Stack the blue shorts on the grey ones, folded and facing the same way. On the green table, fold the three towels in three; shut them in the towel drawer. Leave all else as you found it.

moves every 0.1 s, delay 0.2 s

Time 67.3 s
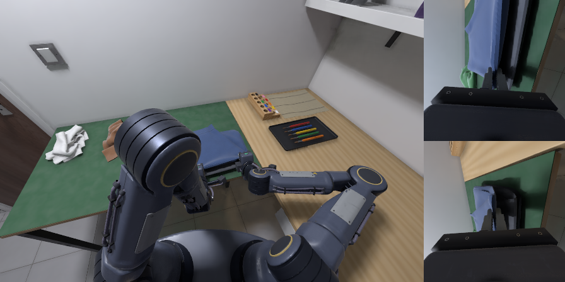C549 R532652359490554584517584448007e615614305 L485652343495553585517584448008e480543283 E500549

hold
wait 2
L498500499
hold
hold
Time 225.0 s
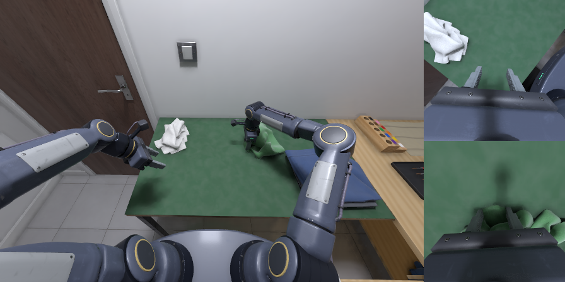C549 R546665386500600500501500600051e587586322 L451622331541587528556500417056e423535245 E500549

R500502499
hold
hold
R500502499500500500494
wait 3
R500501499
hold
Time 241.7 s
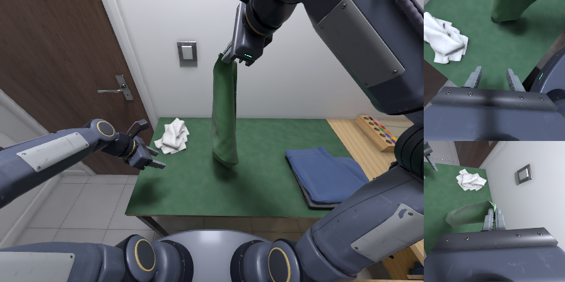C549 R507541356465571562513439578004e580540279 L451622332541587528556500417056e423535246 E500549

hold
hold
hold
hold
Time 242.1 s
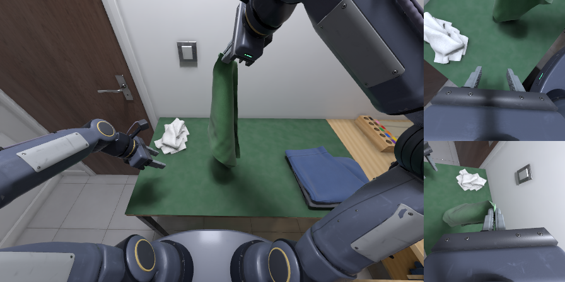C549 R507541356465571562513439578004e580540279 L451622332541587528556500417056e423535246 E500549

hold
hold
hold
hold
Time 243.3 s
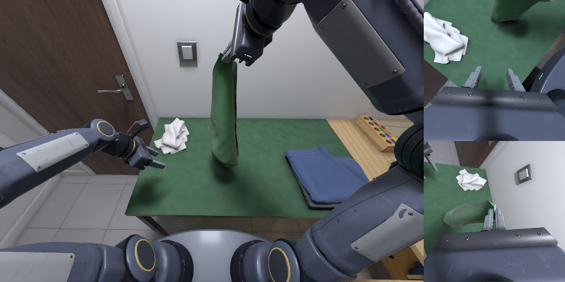C549 R507541356465571562513439578004e580540279 L451622332541587528556500417056e423535246 E500549

hold
hold
hold
hold
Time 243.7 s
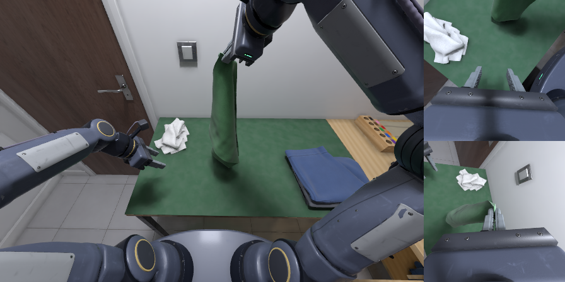C549 R507541356465571562513439578004e580540279 L451622332541587528556500417056e423535246 E500549

hold
hold
hold
hold
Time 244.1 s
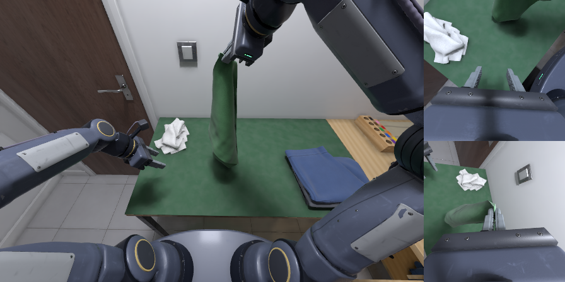C549 R507541356465571562513439578004e580540279 L451622332541587528556500417056e423535246 E500549

hold
hold
hold
hold
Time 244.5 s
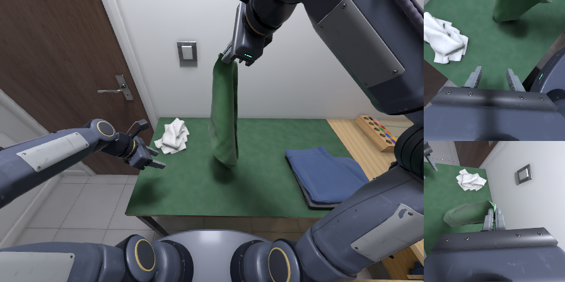C549 R507541356465571562513439578004e580540279 L451622332541587528556500417056e423535246 E500549

hold
hold
hold
hold
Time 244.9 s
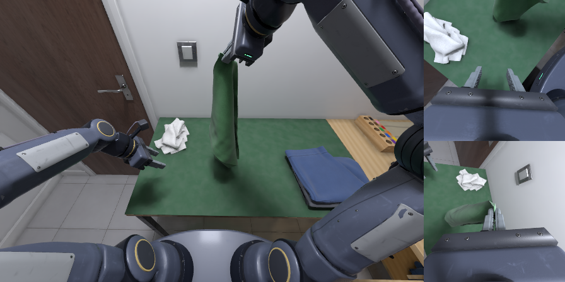C549 R507541356465571562513439578004e580540279 L451622332541587528556500417056e423535246 E500549

hold
hold
hold
hold
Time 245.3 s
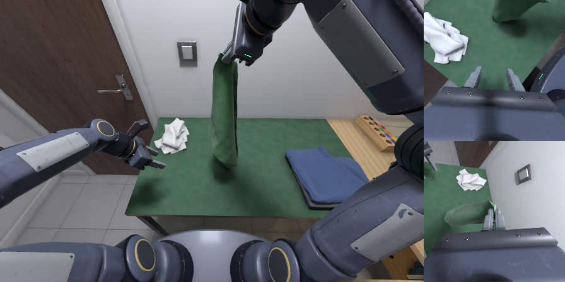C549 R507541356465571562513439578004e580540279 L451622332541587528556500417056e423535246 E500549

hold
hold
hold
hold
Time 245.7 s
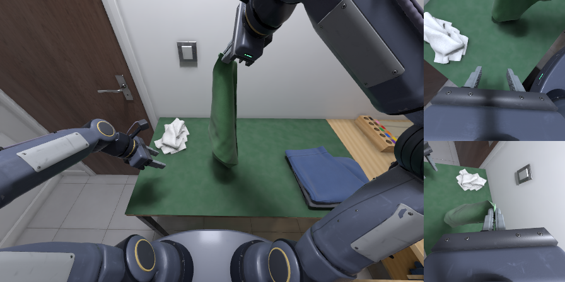C549 R507541356465571562513439578004e580540279 L451622332541587528556500417056e423535246 E500549

hold
hold
hold
hold
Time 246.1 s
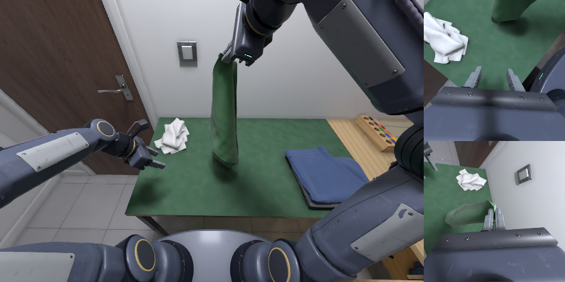C549 R507541356465571562513439578004e580540279 L451622332541587528556500417056e423535246 E500549

hold
hold
hold
hold
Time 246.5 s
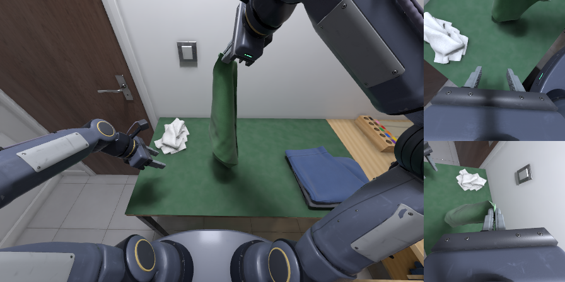C549 R507541356465571562513439578004e580540279 L451622332541587528556500417056e423535246 E500549

hold
hold
hold
hold
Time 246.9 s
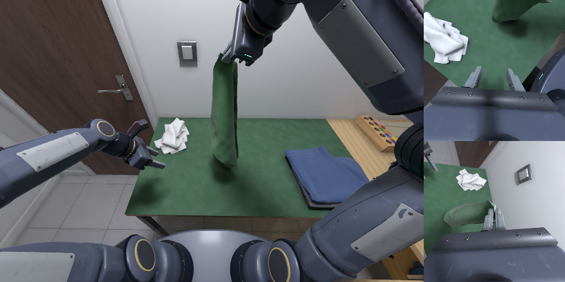C549 R507541356465571562513439578004e580540279 L451622332541587528556500417056e423535246 E500549

hold
R501490499502501501500 L502496499504500494503
R501482500504501501500 L503493499508500488500
R500478500505501501500 L502492499510500485500
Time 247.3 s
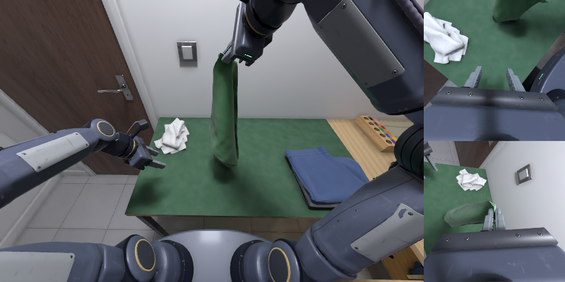C549 R507541356465571562513439578004e580540279 L451622332541587528556500417056e423535246 E500549

R500480501505501501500 L502492500510500485497
R500480501505501501500 L503491500510500486500
R500480500505500501500 L503491499510500486500
R500479500506500501500 L502491498510500485500
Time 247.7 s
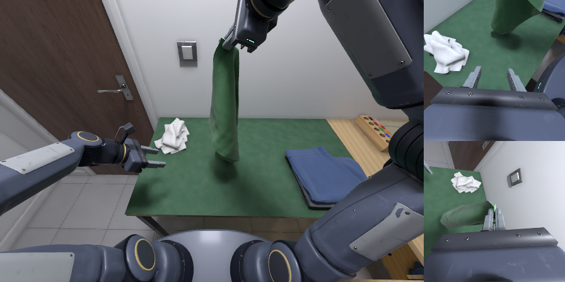C549 R508533357465567566515435574004e578540279 L452619332557572538556500417059e425535243 E500549

R501479501506501501500 L502491498510500485500
R500479500505501500500 L503490499510500486500
R500479500505501500500 L503490499510500486500
R500479500505501501500 L502490498510500485500
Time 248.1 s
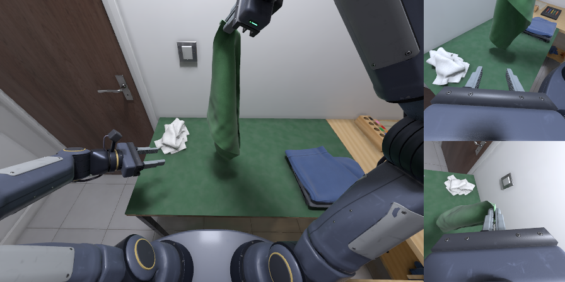C549 R508523358465561571517429569004e575539280 L453615332572550549556500417053e424535245 E500549

R501479500505501501500 L501490498510500485497
R501479500505501501500 L501490498510500486507
R500480500505501501500 L501491498509500487500
R500487500 L501494498506500492500
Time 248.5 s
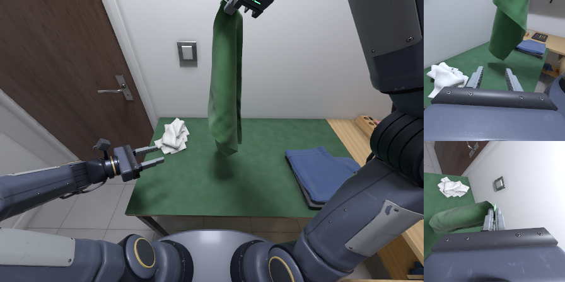C549 R508516358465556575518426564004e571539282 L453611332579529554557500418050e421535250 E500549

L501498499502500497500
L501499499
hold
hold
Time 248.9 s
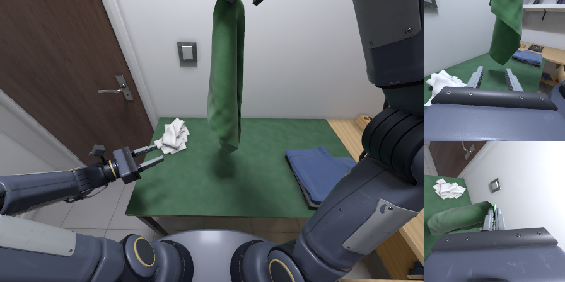C549 R508510359465553577519423561004e569538283 L454609331582514556557500418050e418537255 E500549

hold
hold
hold
R502499498
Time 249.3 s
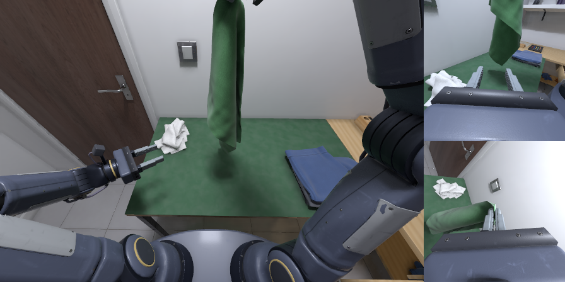C549 R508510359465553577519423561004e569538283 L454609331582514556557500418050e418537255 E500549

hold
hold
hold
hold
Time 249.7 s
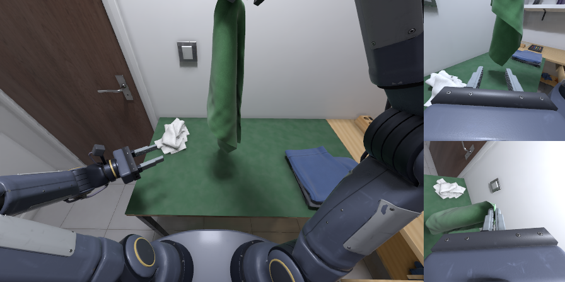C549 R508510359465553577519423561004e569538282 L454609331582514556557500418050e418537255 E500549

hold
hold
hold
hold
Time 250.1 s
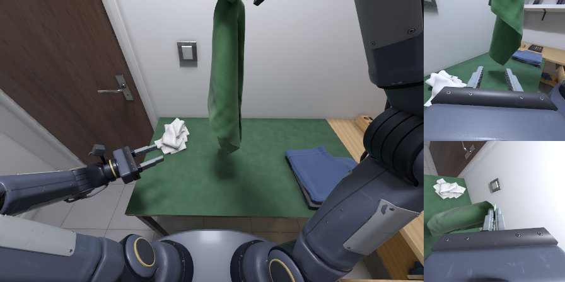C549 R508511359465553577519423561004e569538283 L454609331582514556557500418050e418537255 E500549

hold
hold
hold
hold
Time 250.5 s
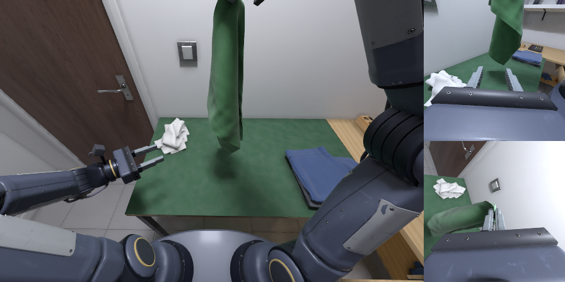C549 R508511359465553577519423561004e569538282 L454609331582514556557500418050e418537255 E500549

hold
hold
hold
hold
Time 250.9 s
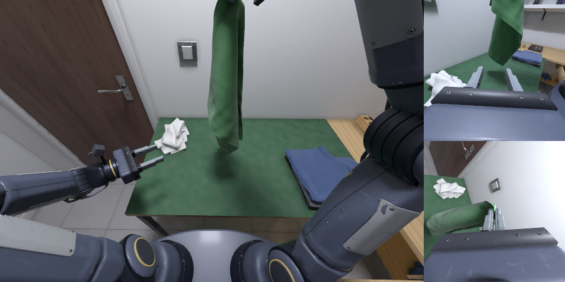C549 R508510359465553577519423561004e569538282 L454609331582514556557500418050e418537255 E500549

hold
hold
hold
hold
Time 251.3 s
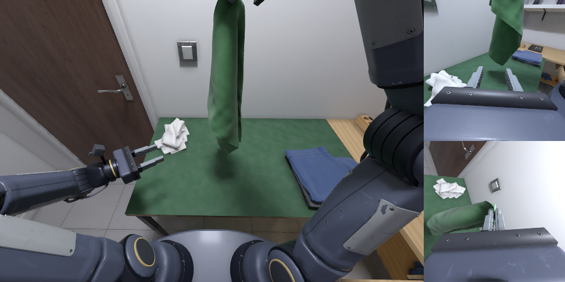C549 R508511359465553577519423561004e569538283 L454609331582514556557500418050e418537255 E500549

hold
hold
hold
hold
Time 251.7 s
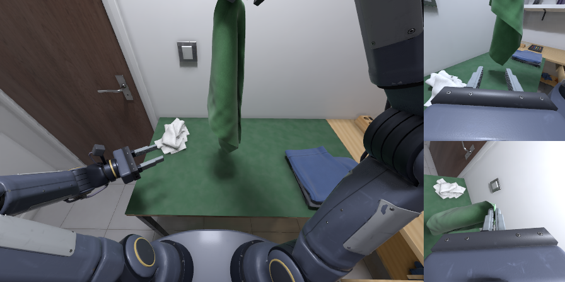C549 R508511359465553577519423561004e569538282 L454609331582514556557500418050e418537255 E500549

hold
hold
hold
hold
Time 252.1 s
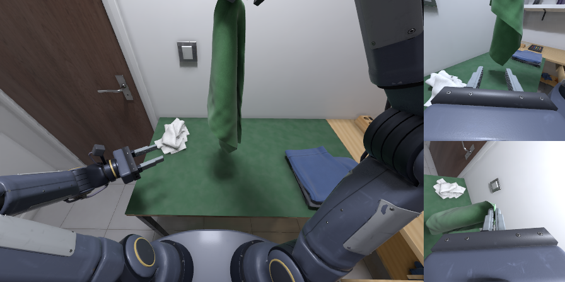C549 R508510359465553577519423561004e569538282 L454609331582514556557500418050e418537255 E500549

hold
hold
hold
hold
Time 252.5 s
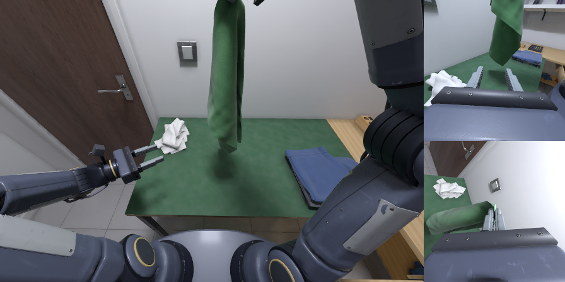C549 R508511359465553577519423561004e569538283 L454609331582514556557500418050e418537255 E500549

hold
hold
hold
hold
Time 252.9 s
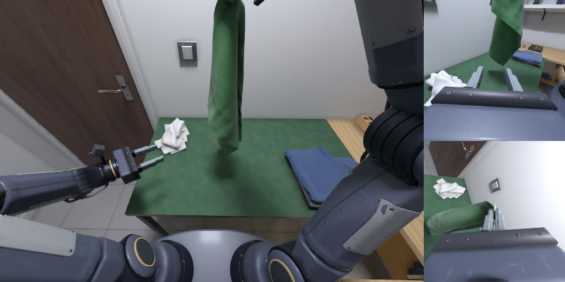C549 R508511359465553577519423561004e569538282 L454609331582514556557500418050e418537255 E500549

hold
hold
hold
hold
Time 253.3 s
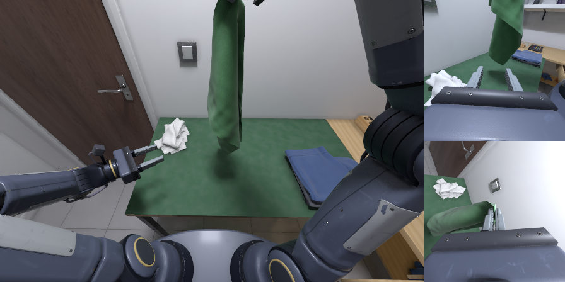C549 R508510359465553577519423561004e569538282 L454609331582514556557500418050e418537255 E500549

R502501497501496495500 L501497500500502500500
R503503495502493491500 L502495502500503501503
R504504494502492489500 L503493503500503501500
R505504493501492488500 L503493502500503500500
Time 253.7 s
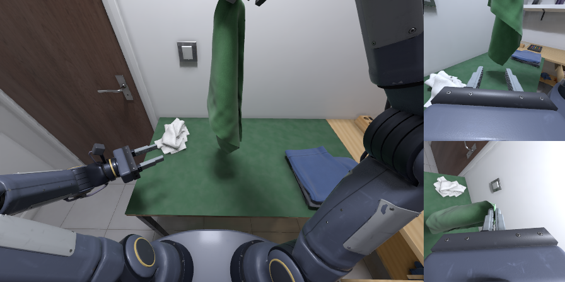C549 R508511358465554577515423561004e569538283 L454609332582514555556500417050e418537255 E500549

R504504494501492488500 L502494502500503500500
R503504495501492488500 L502494502500503501495
R504504494501492488500 L502493502500503501500
R504504493501492488500e500501504 L502493503500503500500
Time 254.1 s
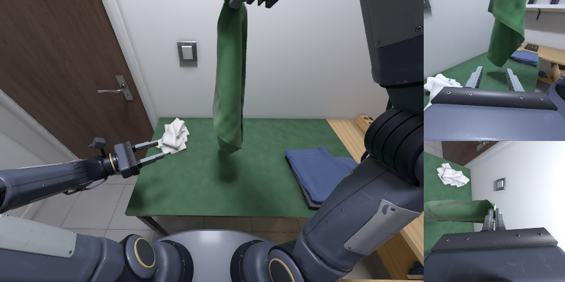C549 R510513356466559573492421560004e569539283 L455606333585515551551500414053e418537255 E500549

R504505494501492489500e500502504 L503494503500503500500
R504505495501492488500e499501503 L503494503
R504505494501492488500 L502494502500502501500
R504504493501492488500 L502493502500503501500
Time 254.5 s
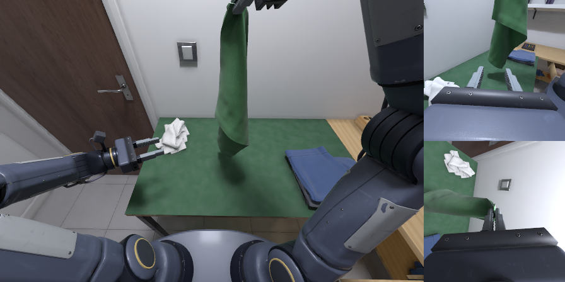C549 R511515355467563570474422557004e569539284 L455604335587515547548500412048e418537256 E500549

R505504494501493489500 L502494502499503500503
R505504495501492489500 L502494503499503500500
R504504495501492488500 L502493503500503501500
R504504494501492488500 L503494502500503501500
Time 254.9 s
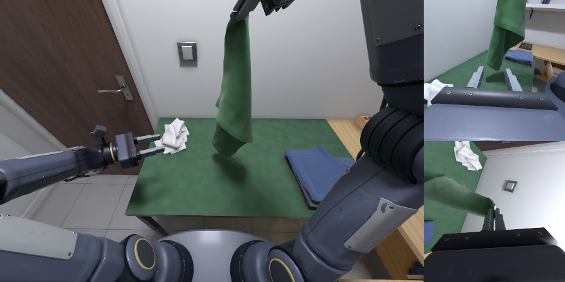C549 R513518352471568568453428552004e569539284 L456601336589517543544500410048e418537256 E500549

R504503495502491489500 L503494501500503500495
R504502497502490490500 L503494501500502500500
R504501498502490491500 L503495501500502500500
R503501497502490491500 L503495501500502501500
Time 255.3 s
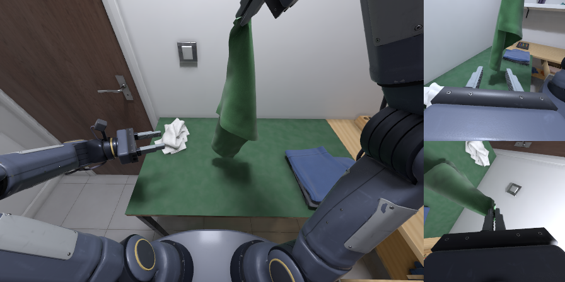C549 R514519351474571566435437543004e569539284 L457599338590517539540500408051e417537257 E500549

R503501497503490491500 L503495501500502501500
R503501497503489490500 L503494500500502500500
R504501497503489490500 L503495500500503500500
R504501498502489491500 L503495501
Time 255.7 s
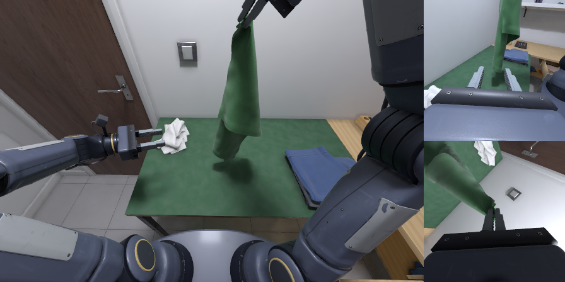C549 R516520350474572564422445530004e569539284 L458597339591518537537500407046e417537257 E500549

R504501498502490491500 L503495501500502501500
R503501497503490491500 L503495501500503501500
R503501497503490491500 L503495501
R503501497503489491500 L503495500500502500500
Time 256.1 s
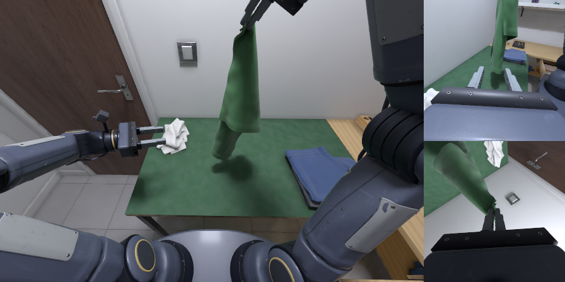C549 R517521350474574563411456515003e570539284 L459595339592519533534500406046e417537258 E500549

R504501498503489490500 L502494500500502500500
R504501498503490490500 L502495501500503500500
R503501497502490491500 L503495501
R503501497502490491500 L503495501500502501500
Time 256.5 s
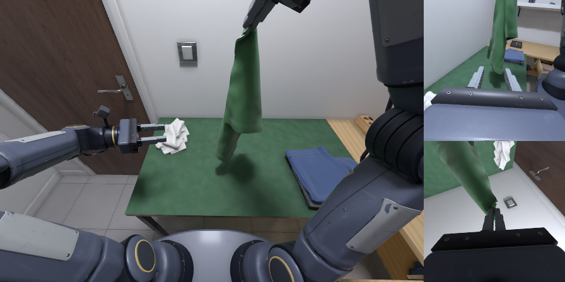C549 R518522349475574562405469499003e571539283 L460593340593519530531500405046e417537258 E500549

R504501497503490491500e501502504 L503494500500502501500
R504501497503489490500e501502504 L503494500500503500500
R503501498502489490500 L503495501500503500500
R503501498502490491500 L503496501
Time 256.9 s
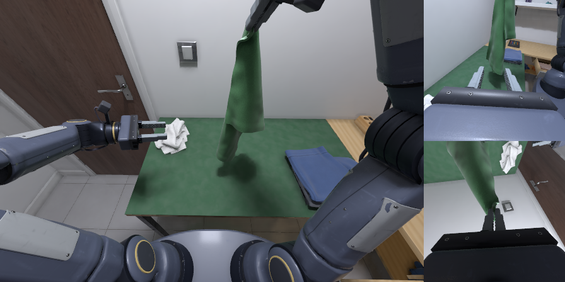C549 R519522349476576561403482484003e571540284 L461591341594520527527500404046e417537259 E500549

R502501498502494495500 L502497500500501500500
hold
hold
hold
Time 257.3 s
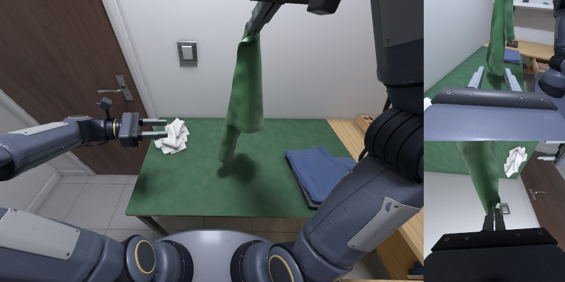C549 R520523348477576560404492472003e572540284 L462589341595520524525500403046e417537260 E500549

hold
hold
hold
hold
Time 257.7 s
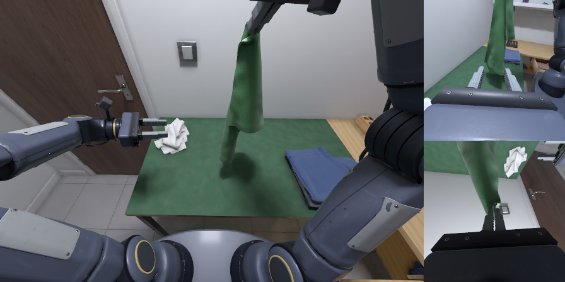C549 R520523348476576560404492472003e572540284 L462589341595520524525500403046e417538260 E500549

hold
hold
hold
hold
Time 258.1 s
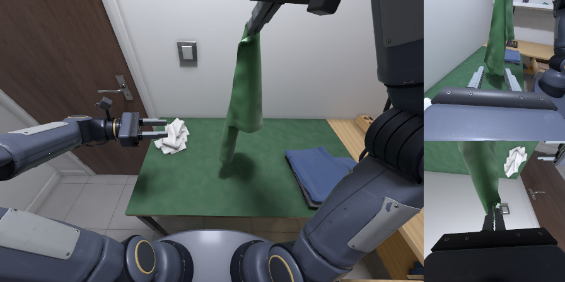C549 R520523348476576560404492472003e572540284 L462590341595520524525500403046e417538260 E500549

hold
hold
hold
hold
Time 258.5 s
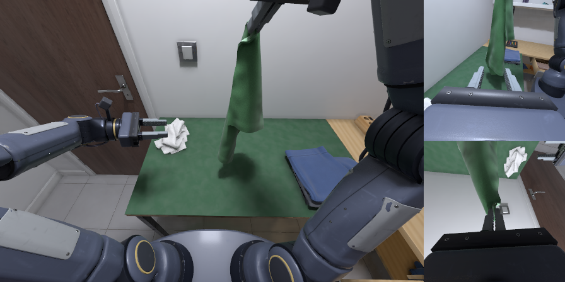C549 R520523348476576560404492472003e572540284 L462590341595520524525500403046e417538260 E500549

hold
hold
hold
hold
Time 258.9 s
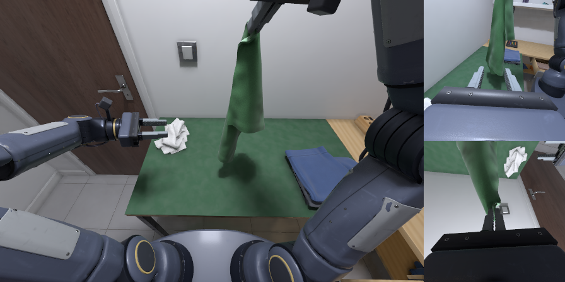C549 R520523348476576560404492472003e572540284 L462589341595520524525500403046e417538260 E500549

hold
hold
hold
hold
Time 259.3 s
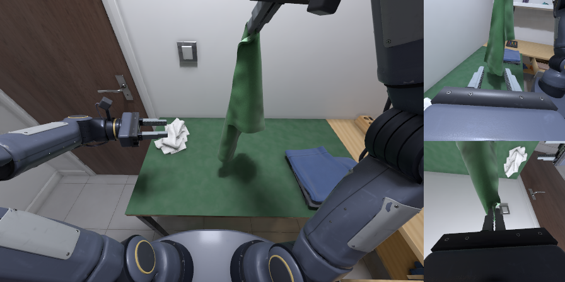C549 R520523348476576560404492472003e572540284 L462589341595520524525500403046e417538260 E500549

hold
hold
hold
hold
hold
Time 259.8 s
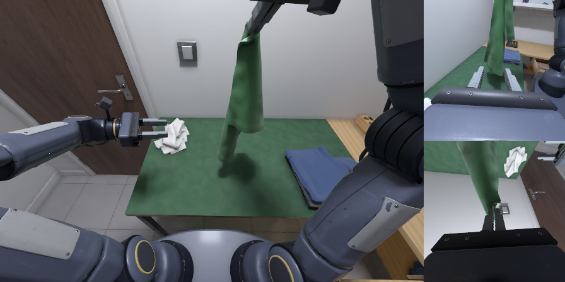C549 R520523348476576560404492472003e572540284 L462589341595520524525500403046e417538260 E500549

hold
hold
hold
hold
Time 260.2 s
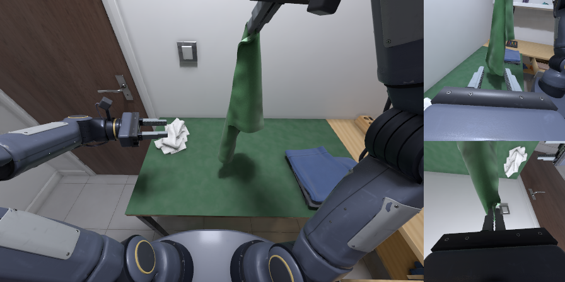C549 R520523348476576560404492472003e572540284 L462589341595520524525500403046e417538260 E500549

hold
hold
hold
hold
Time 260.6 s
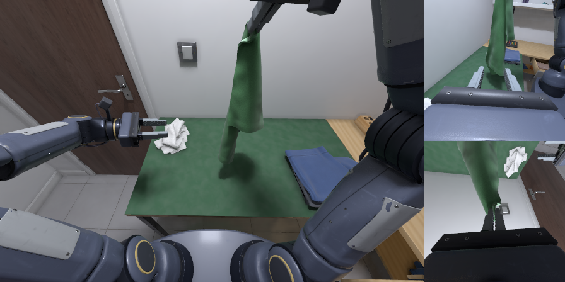C549 R520523348476576560404492472003e572540284 L462589341595520524525500403046e417538260 E500549

hold
hold
hold
hold
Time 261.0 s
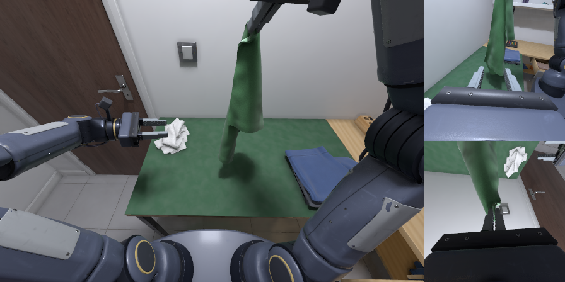C549 R520523348476576560404492472003e572540284 L462589341595520524525500403046e417538260 E500549

hold
hold
hold
hold
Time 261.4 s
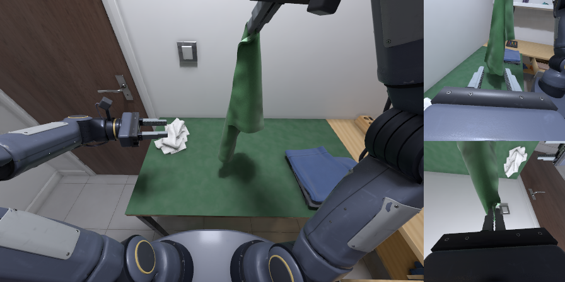C549 R520523348476576560404492472003e572540284 L462589341595520524525500403046e417538260 E500549

hold
hold
hold
hold
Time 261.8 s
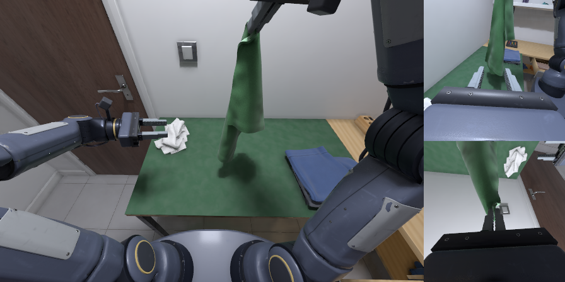C549 R520523348476576560404492472003e572540284 L462589341595520524525500403046e417538260 E500549

hold
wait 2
L508498500498504498496
L516496501495507496493
L519496502493508496500
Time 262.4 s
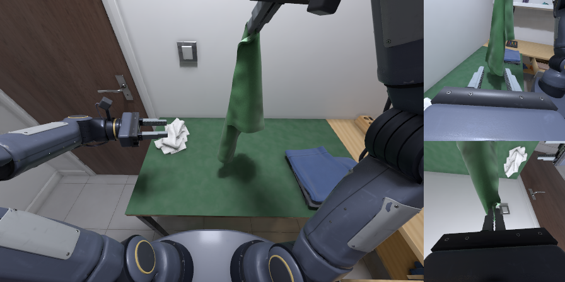C549 R520523348476576560404492472003e572540284 L462589341595520524525500403046e417538260 E500549

L519496502493508495497
L520496502494508495500
L519496503494508495496
L519495502494509495500
